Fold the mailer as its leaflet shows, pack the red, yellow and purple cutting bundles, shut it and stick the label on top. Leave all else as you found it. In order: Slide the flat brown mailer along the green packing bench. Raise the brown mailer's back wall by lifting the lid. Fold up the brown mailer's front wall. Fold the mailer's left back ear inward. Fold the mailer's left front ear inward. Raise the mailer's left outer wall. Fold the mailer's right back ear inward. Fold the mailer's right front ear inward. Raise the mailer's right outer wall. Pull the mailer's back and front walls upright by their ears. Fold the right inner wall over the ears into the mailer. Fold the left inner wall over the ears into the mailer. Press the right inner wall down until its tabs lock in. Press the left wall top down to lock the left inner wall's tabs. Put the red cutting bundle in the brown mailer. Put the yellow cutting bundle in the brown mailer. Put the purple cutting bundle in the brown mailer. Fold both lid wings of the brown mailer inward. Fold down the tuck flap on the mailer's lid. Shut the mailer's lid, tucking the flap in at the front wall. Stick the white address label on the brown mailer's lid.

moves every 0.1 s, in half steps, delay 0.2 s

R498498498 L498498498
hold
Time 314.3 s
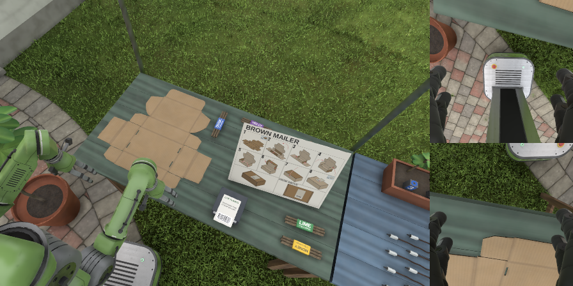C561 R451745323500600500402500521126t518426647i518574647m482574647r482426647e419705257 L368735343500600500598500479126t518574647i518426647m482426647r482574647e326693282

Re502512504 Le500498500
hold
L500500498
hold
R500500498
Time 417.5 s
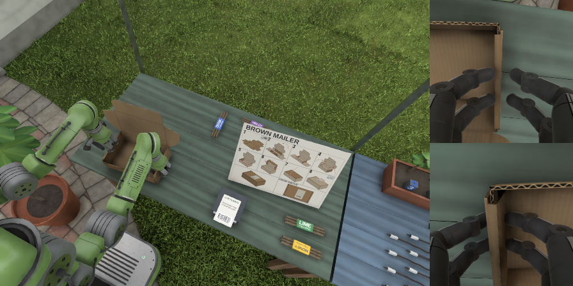C561 R448760357500600499406500533011t518484643i518511641m482512641r482483643e424701284 L390745381501600500405501532017t518517646i518484645m482484645r482515646e343699322

R498498496 L498524502
R499498492t500503498i500499499 Lt500501500i500492503m500492503
R499500490 Li500491504m500491504r500501500
R499502490 Li500489504m500490504
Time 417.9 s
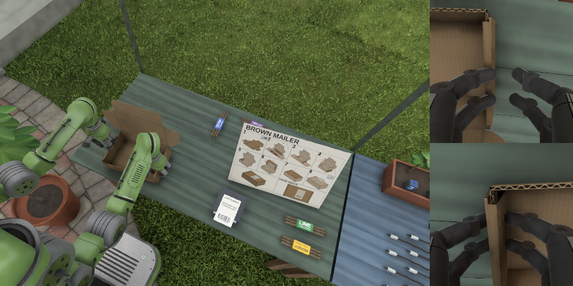C561 R447760356500600500406500533011t518484643i518511641m482511641r482483643e423701283 L389747384501600501405501532018t518520647i518486644m482486644r482519647e343699323

R499502492t500505499i500496499m500496499r500503500 L500500496t500497499i500496502m500497502r500496499
Rt500505499i500495499 L507466495498500498500t500493498i500503500m500503500r500490497
Rt500492505i500510506m500509506r500493504 L529452491494500483500t500487495i500514495m500515495r500481493
Rt500499502i500499502m500498502r500506500 L562466486488500463500t500480491i500527487m500527486r500472486
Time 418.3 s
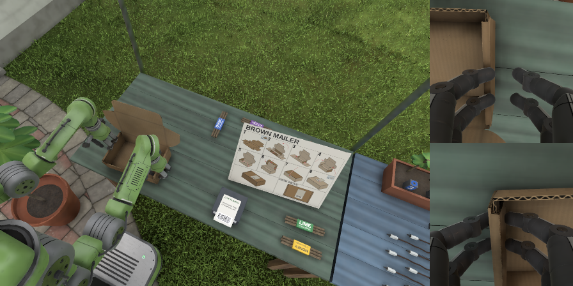C561 R447760355500600500406500533009t518486642i518510640m482510641r482484643e423702282 L389746384501600500405501532019t518518646i518484645m482484646r482518646e343698323

Rt500511497i500483493m500482493r500522491 L582492482483498448500t500482492i500524488m500525487r500476488
Rt500524488i500466479m500465479r500537479 L590508483480498440500t500507504i500492505m500494504r500507504
Rt500521488i500470480m500470479r500532480 L592518485480496440500t500506503i500493504m500496503r500505503
Rt500517491i500474484m500473483r500528483 L592526489484492440500t500507503i500490505m500491504r500510504
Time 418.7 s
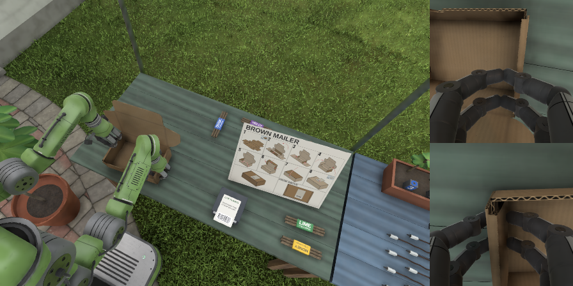C561 R447760354500600499406500533005t518488643i518508642m482508643r482488643e423702282 L403741381529595491410531530000t518507642i518496641m482494642r482505642e343699324

Rt500517491i500473483m500472482r500530482 L594532490486490440500m500494502r500507502
Rt500518490m500472481r500530481 L592538489486488442500
L585542491487488448500r500501501
L577546490489490455500
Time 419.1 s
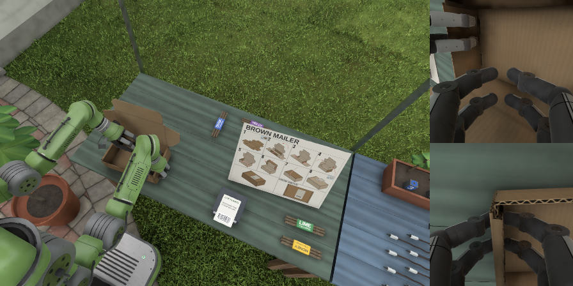C561 R447760355500600499406500533003t518488642i518507642m482508642r482489643e423702282 L424746379566573482430568520012t518514646i518486646m482486646r482514646e342706324

L568548489493492467500
L556550486498494484500
L537538488
L517520492
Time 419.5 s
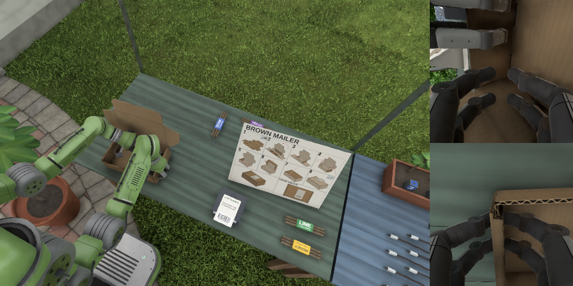C561 R447760355500600499406500533003t518488642i518507642m482508642r482489643e423702282 L441755377584551482450586510013t518514646i518486647m482486646r482514647e345709326

hold
hold
hold
L507500495
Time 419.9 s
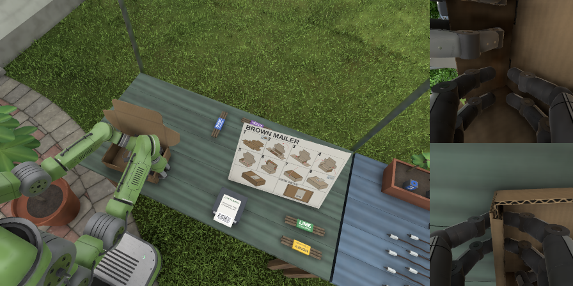C561 R447760355500600499406500533003t518488642i518507642m482508642r482489643e423702282 L444759376585550483451587510013t518514646i518486647m482486646r482514647e346710326

L515502492
L517504490
L515506492
L509508495
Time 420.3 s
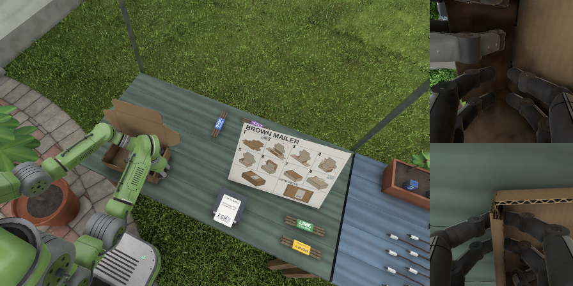C561 R447760355500600499406500533003t518488642i518507642m482508642r482489643e423702282 L446760375585550483451587510013t518514646i518486647m482486646r482514647e347710326

L502508496
L500508496
R496496500500500500500t500514493i500479488m500478487r500524487
R498496500t500505498i500492497m500492497r500509497 Lt500500501
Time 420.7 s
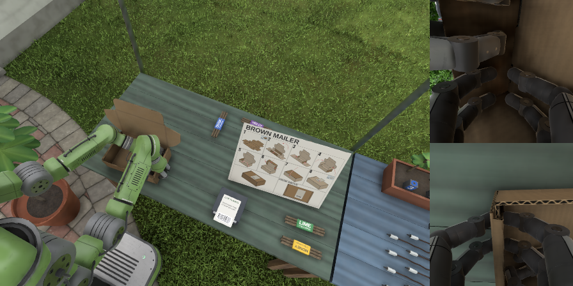C561 R447760354500600499406500534003t518488642i518507642m482508642r482489643e423702282 L448761374585550483451587510011t518514646i518487646m482486646r482513646e348709327

Rt500499500i500501500m500501500r500500501
Rt500499500m500501500r500499500 Lr500503500
Rt500499499i500501499m500501499r500499499 Li500498501r500504501
Rt500499500i500502500m500502500r500499499
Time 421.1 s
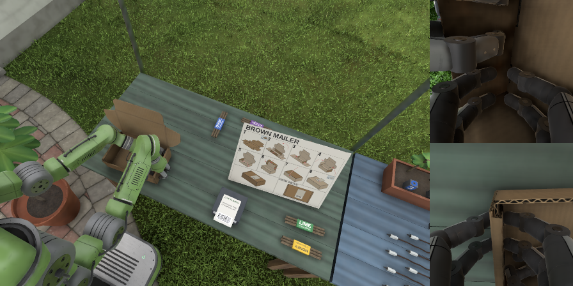C561 R447760354500600499406500534007t518486643i518509642m482509643r482486644e423702282 L448761374585550483451586510011t518514647i518487646m482486646r482511646e348709327

Ri500502500m500502500
Rt500499499 Lr500506501
R498492498t500502499i500499500m500499500r500502499 Lr500506502
R498460498500498500500r500503499 L498502498i500497501r500507502
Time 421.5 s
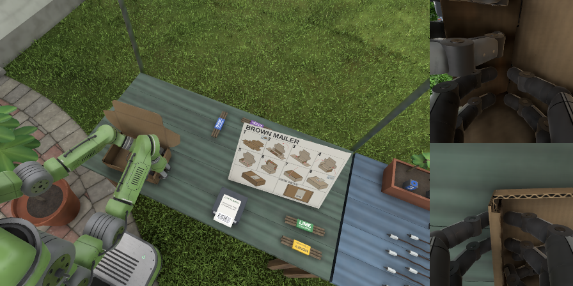C561 R447760355500600499406500534011t518484643i518511642m482511643r482484644e423701282 L448761374585550483451586510011t518514647i518487646m482486646r482511646e348709327

R500428498t500495503i500505504m500504503r500498502
R512420497500496500500t500501501i500496500m500495499r500508498 Lr500507502
R523436492t500509498i500487495m500487495r500518494 Li500496502r500508502
R521474492t500498502i500508502m500509502r500495502
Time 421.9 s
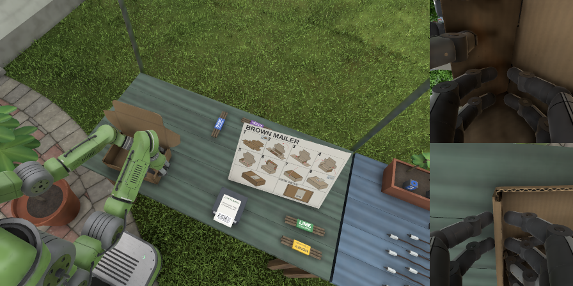C561 R448748354500600500405500532014t518482645i518512644m482511644r482485644e424697282 L448761374585550483451587510011t518514647i518487646m482486646r482512646e348709327

R511512495e504512502 Lr500508502
R504530496m500513504 Li500496501r500509502
R502524498i500507502 Li500496501
R498498500i500508503m500507503r500498501 L500500500500500500500
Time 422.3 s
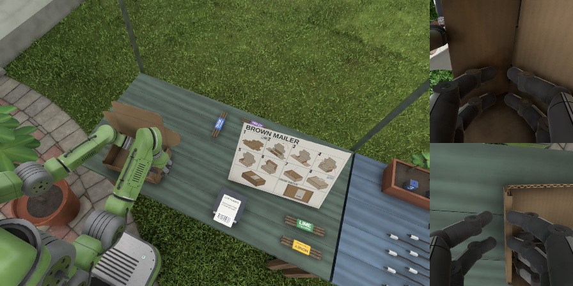C561 R452747354500600500405500531017t518481646i518514644m482514644r482482646e425697283 L448761374585550483451587510012t518514647i518486647m482486646r482512646e348711327

Ri500509504m500508504 Lr500508502
Rm500508503
Ri500501500m500501500
Ri500498499
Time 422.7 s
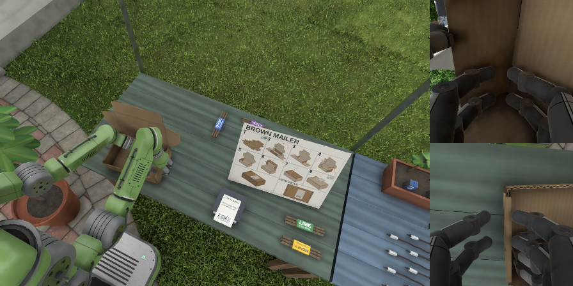C561 R451747354500600499405500532026t518480647i518522647m482522647r482480647e425697283 L449761375585550483451587510013t518514647i518485647m482486646r482514647e348710327

R500498496
R508502497502498498500m500499500 Lr500507502
R514508497502496498500m500499500
R510516499 Li500498500
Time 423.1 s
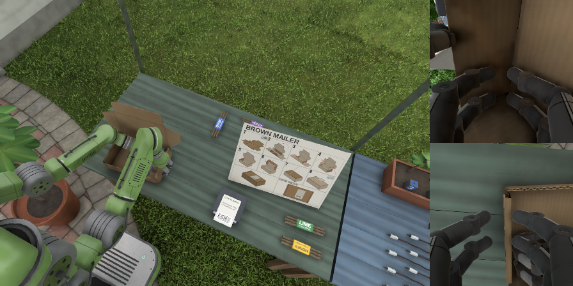C561 R452747354500600500405500531024t518480647i518521646m482521647r482480647e425697283 L449761375585550484451587511013t518514647i518485647m482486646r482515647e348710327

R502522498
R500518498500500500500m500498500 Li500501499r500506501
Li500502499r500505501
Rm500497500 Li500502500
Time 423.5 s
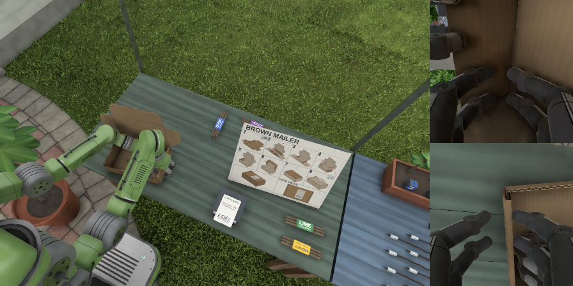C561 R453750353500600500404500530025t518480647i518521646m482522647r482480647e425699283 L449761374585550483451587510014t518514647i518484647m482486646r482515647e348710327

R500500498i500499501m500496500
Rm500496499 Lr500505501
Ri500498500m500495499
Ri500499500
Lr500505501
R498496500500498500500m500495499
